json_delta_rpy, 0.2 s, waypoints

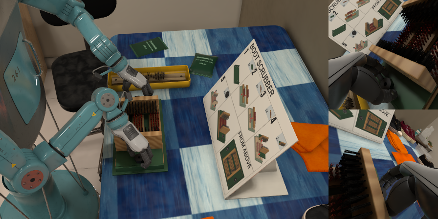R 440 -130 797, 0 0 -100, 67 -74 0, 35, tips 11 22 123, 24 71 125, 7 73 125. L 441 129 798, 0 0 -100, -95 30 0, 36, tips 20 -21 125, 24 -72 126, 6 -71 125. Base. Camera 488 -765 1677, 4 69 -73, 100 -7 -2

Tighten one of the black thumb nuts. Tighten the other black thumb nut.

{"right": {"position": {"x": 0.2, "y": 0.1, "z": 0.0}, "rotation": {"roll": 0.0, "pitch": 0.0, "yaw": 0.1}, "grip": 0.40, "thumb": {"thumb_x": 2.9, "thumb_y": -2.1, "thumb_z": 0.5}, "index": {"index_x": -0.7, "index_y": 2.7, "index_z": 0.1}, "middle": {"middle_x": 0.0, "middle_y": 0.7, "middle_z": -0.1}}, "left": {"position": {"x": -0.1, "y": 0.4, "z": -0.2}, "grip": 0.40, "thumb": {"thumb_x": -3.8, "thumb_y": 1.3, "thumb_z": -0.1}, "index": {"index_x": 0.0, "index_y": -1.5, "index_z": 0.0}, "middle": {"middle_x": -0.3, "middle_y": -2.7, "middle_z": 0.7}}, "base": {"forward": 0.1, "left": 0.1, "turn_left": 0.0}}
